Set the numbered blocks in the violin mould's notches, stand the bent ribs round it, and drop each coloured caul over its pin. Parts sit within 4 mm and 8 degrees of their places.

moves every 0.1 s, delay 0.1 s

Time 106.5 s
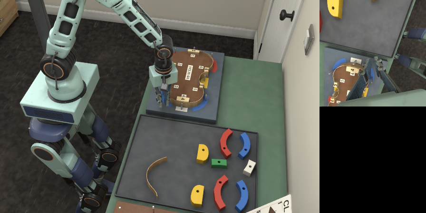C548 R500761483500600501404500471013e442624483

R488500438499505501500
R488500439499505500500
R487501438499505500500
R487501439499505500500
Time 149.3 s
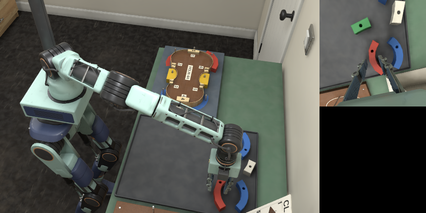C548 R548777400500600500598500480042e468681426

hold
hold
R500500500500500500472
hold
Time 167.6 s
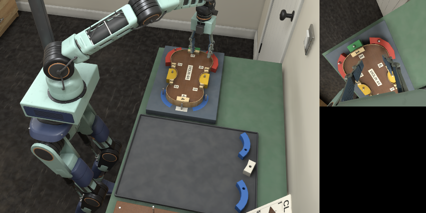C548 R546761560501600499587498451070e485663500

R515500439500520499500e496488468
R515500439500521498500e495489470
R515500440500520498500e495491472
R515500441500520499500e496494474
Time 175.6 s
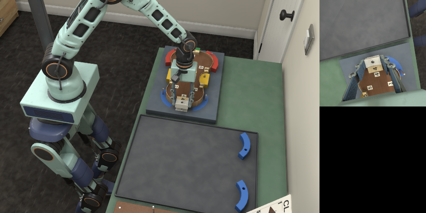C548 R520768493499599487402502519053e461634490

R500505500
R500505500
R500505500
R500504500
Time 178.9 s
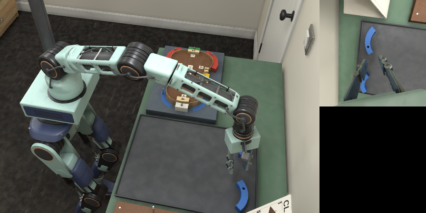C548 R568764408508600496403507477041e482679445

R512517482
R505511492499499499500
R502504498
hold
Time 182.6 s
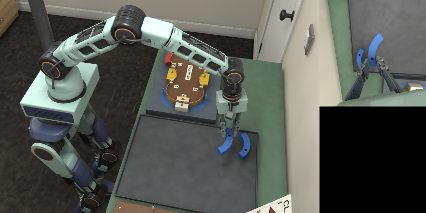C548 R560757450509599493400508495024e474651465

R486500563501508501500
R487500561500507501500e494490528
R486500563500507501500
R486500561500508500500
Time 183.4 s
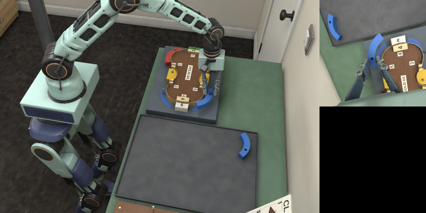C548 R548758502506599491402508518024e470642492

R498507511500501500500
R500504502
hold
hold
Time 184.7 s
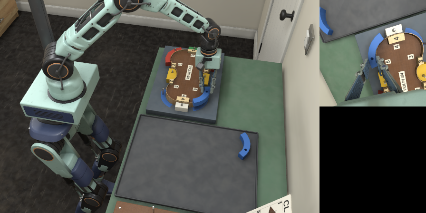C548 R547764509506599491402507520024e472644496

R500505500
R500505500
R500504500
R500504500
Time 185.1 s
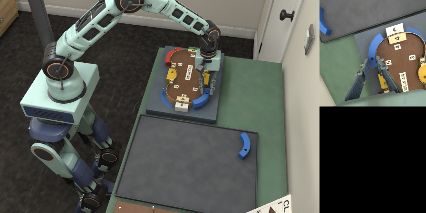C548 R547766509506599491402507520024e473645496

R500504500
R500503500500500500510
R500501500500500500508
hold
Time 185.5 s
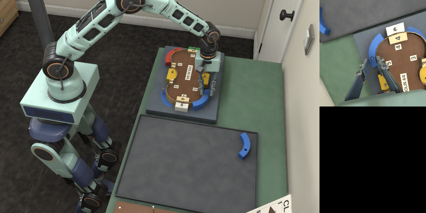C548 R547767509506599491402507520033e473646496

hold
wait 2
R501494497
R504488492500500500509
R514486476501501500500
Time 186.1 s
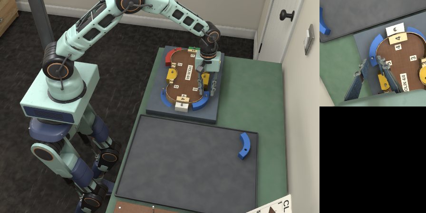C548 R547766508506599491402507520033e473646496

R523488460502501500500e508506474
R529492449502501500500e512512469
R529497448502501500500
R529499448502501500500
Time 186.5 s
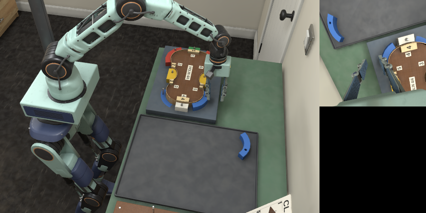C548 R556761493505600493403507521042e476648487

R530500448502501500500
R529501448502501500500
R529502449501502500500
R528505451501502500500
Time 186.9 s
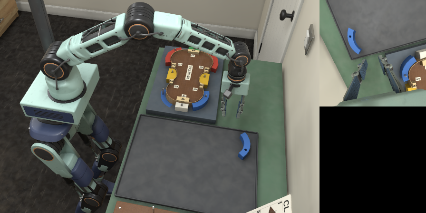C548 R569761470504600497403505523042e483660475

R526508456501501500500
R521514464501501499500
R516518474
R509515486500500499500
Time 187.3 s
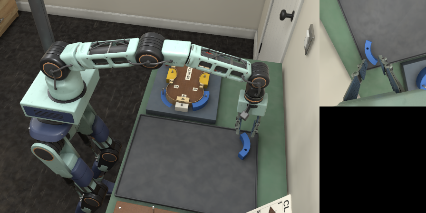C548 R580767450503600499403503526042e492687466

R504510495
R502504500
hold
hold
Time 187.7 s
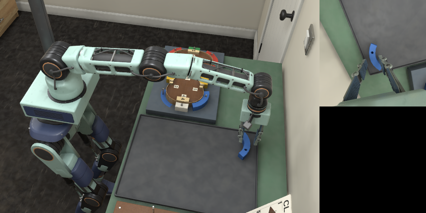C548 R582770447504600499403504526042e493691466

hold
R500505500
R500511500
R500515500
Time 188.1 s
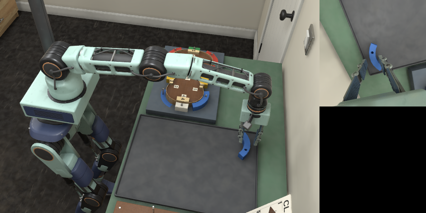C548 R582772447504600499403504525042e493691466

R500515500
R500512500
R501508500
R501504500
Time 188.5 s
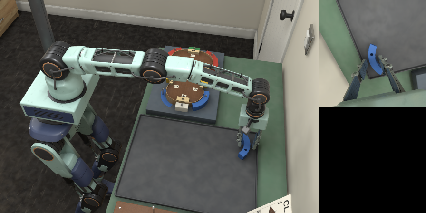C548 R582778447504600499403504526042e494694466

R500502500
hold
R500500499500500500472
hold
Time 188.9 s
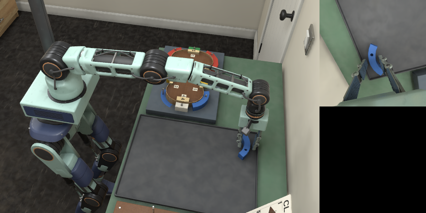C548 R582778447504600499403504525042e494695466

hold
hold
hold
hold
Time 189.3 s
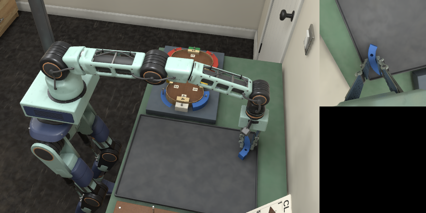C548 R582779447504600499403504525025e494695465

hold
hold
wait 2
R500492501
R499481501500499500500
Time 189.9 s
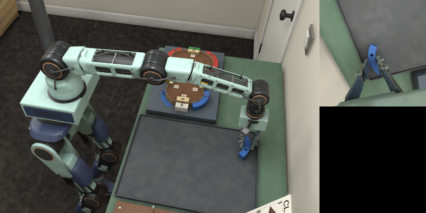C548 R582777447504600499403504525025e494694466

R495466504500494500500
R489457508500487500500
R481461515500477500500
R474476520500468500500e477445495
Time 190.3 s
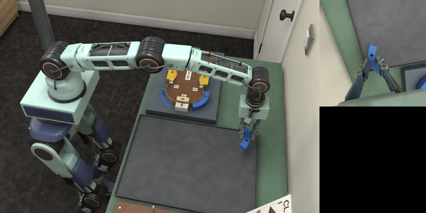C548 R579763450505600499401505511025e491682466

R472488522500464501500
R471492522501464501500
R471496523501463501500
R471498523500463501500
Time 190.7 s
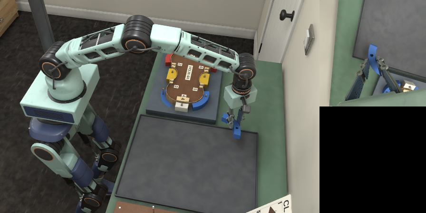C548 R565757461505600503412505452025e479657463

R472499522500464501500
R472500522500464501500
R471500522500464501500e484485493
R471500522500463501500
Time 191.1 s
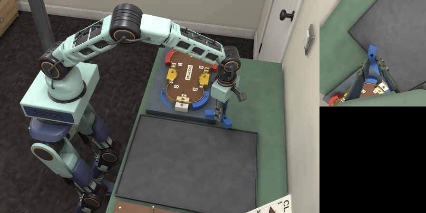C548 R554757469503600504445505417025e473650463

R472500522500463501500
R472500522500464501500
R472500522500464501500
R472500522501464501500
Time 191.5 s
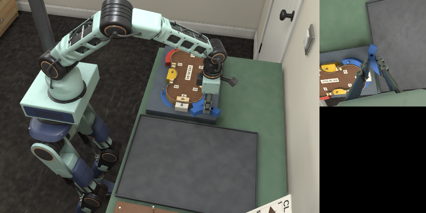C548 R540757480500600505505505400025e465643461

R473500522501464501500
R472500522500463501500e489492496
R471500522500463500500e490493496
R472500522500464500500e491494498
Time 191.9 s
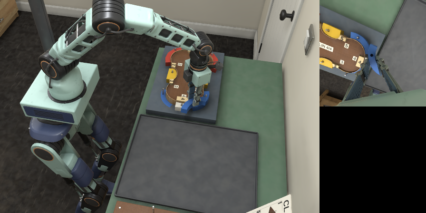C548 R529757489497600504551505414025e461640460

R472500522500464501500
R472500522500464501500
R472501522500464501500
R472501522500464501500
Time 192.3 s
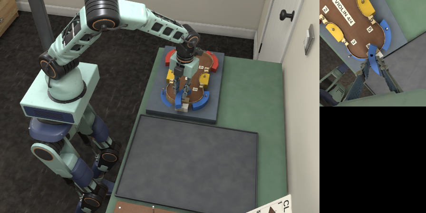C548 R515757500496600502591505460025e457636460

R472502522500464501500
R474503521500466500500e498499498
R478505517500472500500
R483506513500478501500
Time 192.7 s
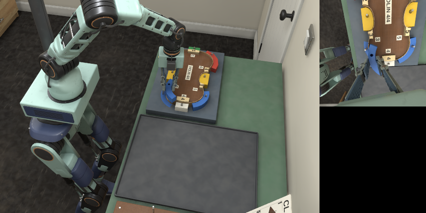C548 R505758508496600500600504504025e455635460

R490506508501487501500
R496506504
hold
R500501500500500500500
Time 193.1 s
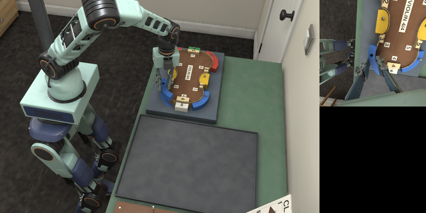C548 R501760511495600500598505521025e457636460

hold
hold
R500501500
R500503500
R500504500499500501500
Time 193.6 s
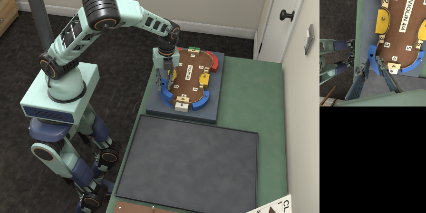C548 R501761511495600499598505521025e457637460

R501504500
R501504500
R500505500
R500505500
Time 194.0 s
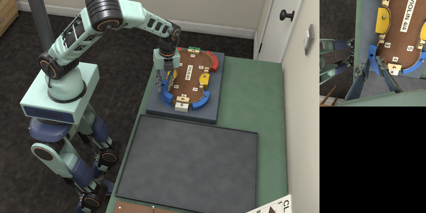C548 R501763511494600499598506521025e459638460

R500505500
R500504500
R500504500
R500505500
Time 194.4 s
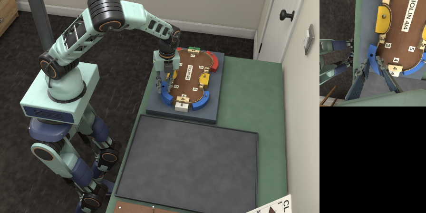C548 R501765511494600499598506521025e460639461

R500505500
R500504500
hold
R500501500500501500510
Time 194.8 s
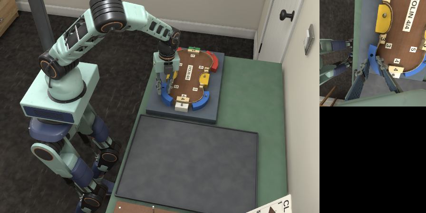C548 R501767511494600499598506521025e461639461

R500501500500501500508
hold
hold
hold
hold
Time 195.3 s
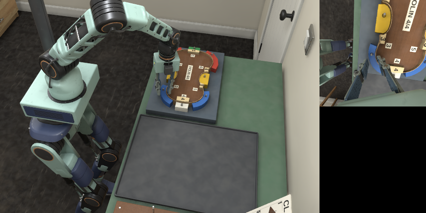C548 R501767511494600499598506520033e461640461

R500493500
R500483500
R499468500
R498455499500499500540
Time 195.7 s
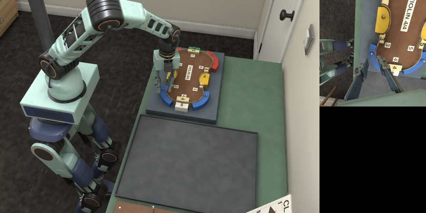C548 R501760511494600499598506520033e457636461

R494448498500500500540e465479499
R489449497500500500540e462480500
R480453495500500501540
R472460494500500501540
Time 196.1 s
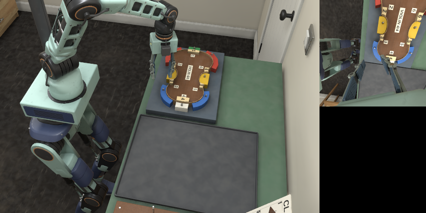C548 R497737509495600499598505520071e438626462

R470474493500500501540
R472488493500500501540e467491503
R481496495500500501539
R490499497
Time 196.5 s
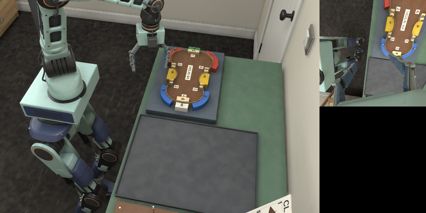C548 R486730507496600499598504520120e424621464

R496500499
hold
hold
hold
